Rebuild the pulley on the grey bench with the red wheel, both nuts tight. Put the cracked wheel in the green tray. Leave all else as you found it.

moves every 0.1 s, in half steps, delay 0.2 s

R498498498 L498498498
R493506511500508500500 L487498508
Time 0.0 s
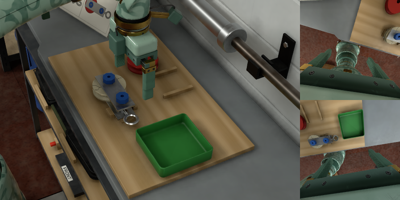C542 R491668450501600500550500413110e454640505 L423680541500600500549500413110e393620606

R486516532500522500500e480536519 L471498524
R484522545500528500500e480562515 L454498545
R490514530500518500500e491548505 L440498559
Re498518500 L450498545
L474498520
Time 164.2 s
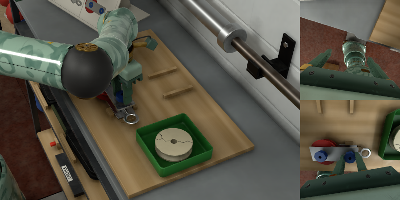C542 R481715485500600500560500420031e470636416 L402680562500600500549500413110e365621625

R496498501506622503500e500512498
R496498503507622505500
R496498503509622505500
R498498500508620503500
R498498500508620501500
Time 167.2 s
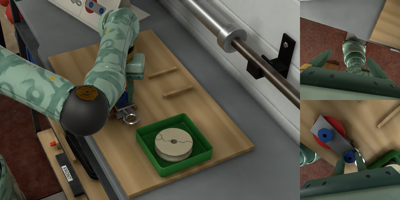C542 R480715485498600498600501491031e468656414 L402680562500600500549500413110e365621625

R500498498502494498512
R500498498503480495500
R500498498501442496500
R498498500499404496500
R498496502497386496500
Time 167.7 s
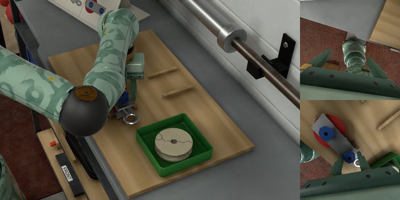C542 R480715485500600500599500512043e468655413 L402680562500600500549500413110e365621625

R498498500495382497500
R498498498496380499500
R498498498498382498500
R498498500497382496500
R498498500497380496500e505478503
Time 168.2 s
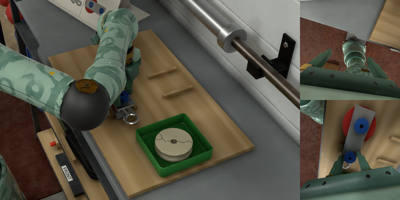C542 R480715485500600500545500589043e468652413 L402680562500600500549500413110e365621625

R498496500497382496500
R500496500497382496500
R498498498496382499500
R498498498495382497500
R498498500497382496500
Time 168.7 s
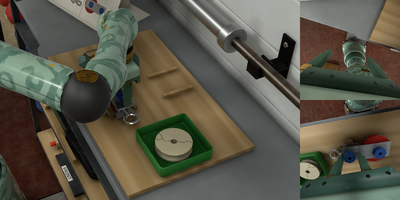C542 R480715485500600500432500573043e469647414 L402680562500600500549500413110e365621625

R498498500498382498500
R498498500498382498500
R498498500497380496500e503480506
R498498498497380496500
R498496500497382496500
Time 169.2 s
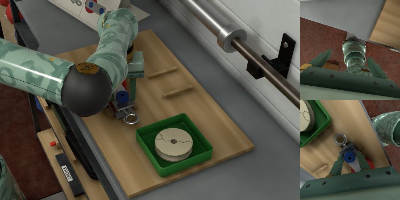C542 R480715485500600500402500482043e469644414 L402680562500600500549500413110e365621625

R498498500495382497500
R498498500495382497500
R498498498498382498500
R498498498498382498500
R498498500497382496500
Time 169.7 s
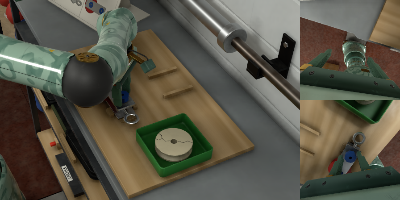C542 R480715485500600500473500404043e470639416 L402680562500600500549500413110e365621625

R498498500497390496500e504480512
R498498500498426498500
R498496498498466498460
R498496498500490500460
R496498503500498500469
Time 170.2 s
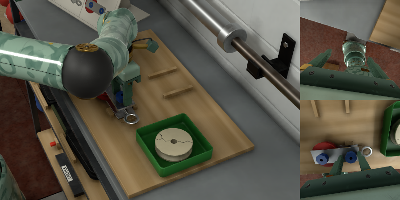C542 R480715485500600500558500418040e470636417 L402680562500600500549500413110e365621625

R496498503500500500500
R496498503502508500500
R496498503502550502500
R496498503503596504500
R496498503505618503500
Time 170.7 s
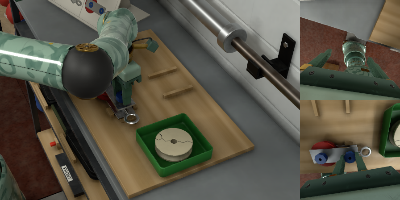C542 R481715485500600500554499416031e470635417 L402680562500600500549500413110e365621625

R496498503506622503500
R496498503509622505500
R496498503508622503500
R496498503508622503500
R496498503508622503500
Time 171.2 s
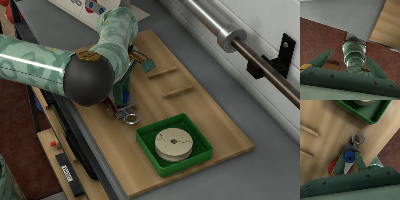C542 R480715485500600498443498418031e470640416 L402680562500600500549500413110e365621625

R498498500508622501500e495514491
R498498500506622501500
R498498500506622503500
R498498500506622503500
R496498501506620501500
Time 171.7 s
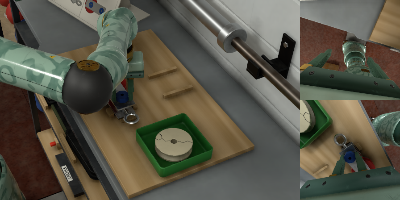C542 R480715485500600498400500506031e470643415 L402680562500600500549500413110e365621625

R496498501506620501500
R496498501506618503500
R498498500506618503500e497512496
R496498501506620503500
R496498501508620503500
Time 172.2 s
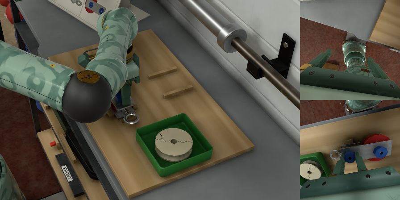C542 R480715485500600498473502596031e469648415 L402680562500600500549500413110e365621625

R498498500508620503500
R498498500508620503500
R498498500508620501500
R498498500506620501500
R500498502506618503500e498512498
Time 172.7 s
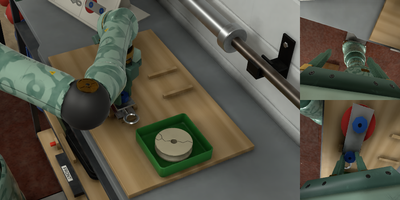C542 R480715485500600498576501565031e468653414 L402680562500600500549500413110e365621625

R500498502506614501500
R500498500506578499500
R500498500506540497500
R500498500504516497500
hold
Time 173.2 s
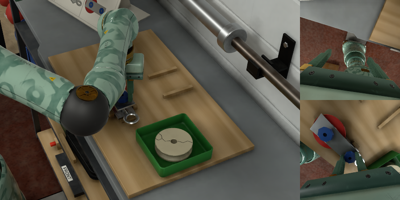C542 R480715485499600499600500492031e468656414 L402680562500600500549500413110e365621625

hold
R500498502502488500512
R500498502502468498500
R498498500502432498500
R496498499500400498500
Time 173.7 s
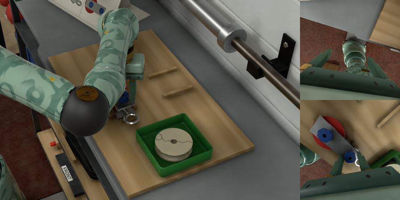C542 R480715485500600499600500498043e468656414 L402680562500600500549500413110e365621625

R498498498497384496500
R498498500497380496500
R498498500497380496500
R498498500497382496500
R498498498495380497500e505478503
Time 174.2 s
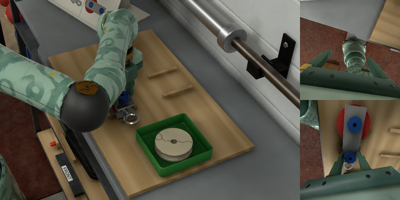C542 R480715485500600500561500579043e468653413 L402680562500600500549500413110e365621625

R498498498495380497500
R498496500498380498500
R498498500498380498500
R498498498497380496500
R498498500497382496500
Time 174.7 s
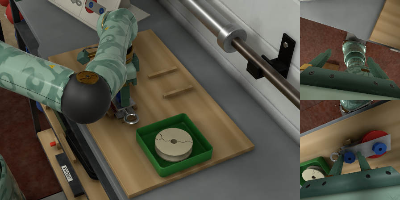C542 R480715485500600500455500589043e469648414 L402680562500600500549500413110e365621625

R498498500497382496500
R498498498495380497500e503482504
R498496500495380497500
R498498500498380498500
R498498500498380498500
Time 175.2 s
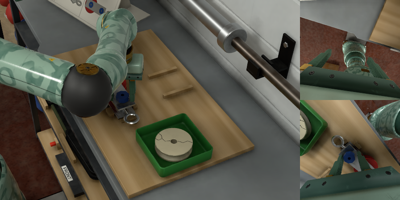C542 R480715485500600500400500498043e469644414 L402680562500600500549500413110e365621625

R498498498497382496500
R498498500497382496500e503480508
R498498498495386497500
R498496500498418498500
R498498500498454500460
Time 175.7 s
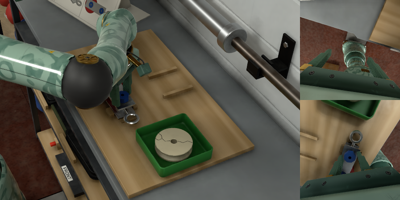C542 R480715485500600500467500406043e470639416 L402680562500600500549500413110e365621625

R498498498500480500460
R500498500502494500467
hold
R500498502502508500500
R500498502502550500500
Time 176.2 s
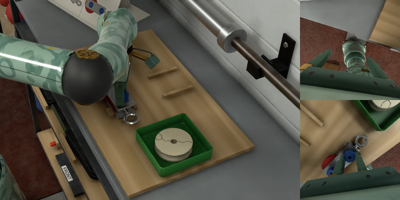C542 R480715485500600499489499401031e470638416 L402680562500600500549500413110e365621625

R500498502504596501500
R500498500504618501500
R500498500506620501500
R498498498506620503500
R498498498506620503500e497512492
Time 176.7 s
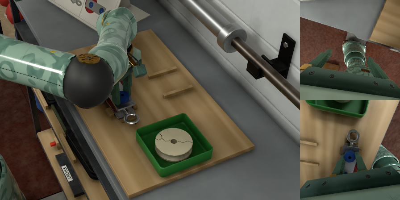C542 R480715485500600498420499440031e470642416 L402680562500600500549500413110e365621625

R498498498506620503500
R497498496506618503500
R495498497506618503500
R494498497505620503500
R494498497505620505500
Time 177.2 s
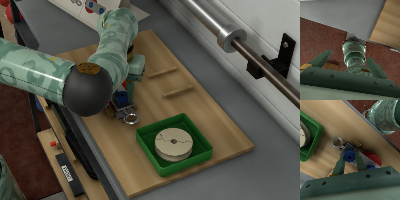C542 R481715485501600499411501546031e470645415 L402680562500600500549500413110e365621625

R496498499506618503500
R494498499506620503500
R494498501506616503500e497512496
R494498503507592505500
R494498503506568503500
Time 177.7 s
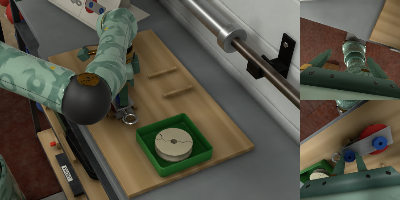C542 R481715485501600498502502600031e469650414 L402680562500600500549500413110e365621625

R495498505506558501500
R495498505508556501500
R495498505508554501500
R495498507506552501500
R495498507506544501500
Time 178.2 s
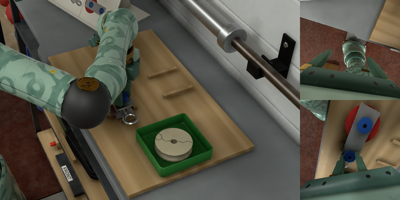C542 R480715484500600498552502585031e469651414 L402680562500600500549500413110e365621624

R495498507506534501500
R497498506506528499500
R497498506506528499500
R497498508506522499500
R497498508506514499500
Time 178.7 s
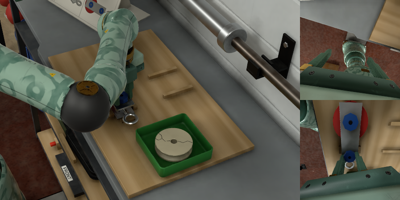C542 R480716484500600498580502560031e468653414 L402680562500600500549500413110e365621625

R497498508506512499500
R497498508506512497500
R498498500500498500500
hold
hold
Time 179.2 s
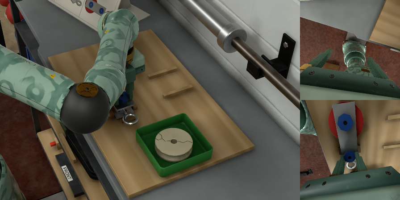C542 R480716484499600498584502554031e468654414 L402680562500600500549500413110e365621625

hold
hold
R496498501500496498517
hold
hold
